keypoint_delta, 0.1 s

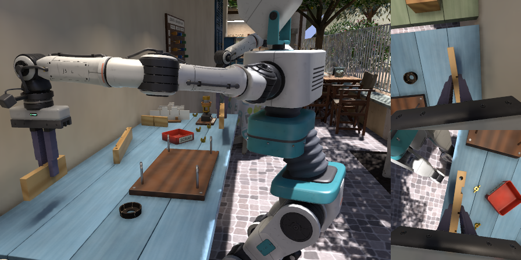R 118 294 1317, -1 100 -1, -99 -1 10, 22. L -376 294 695, 0 100 0, -99 0 14, 15. Base. Camera 403, 0 26 96, 100 1 0

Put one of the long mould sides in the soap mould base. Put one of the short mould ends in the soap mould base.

R498466489479500500522501500 L506466522515501498486500502 B500500500
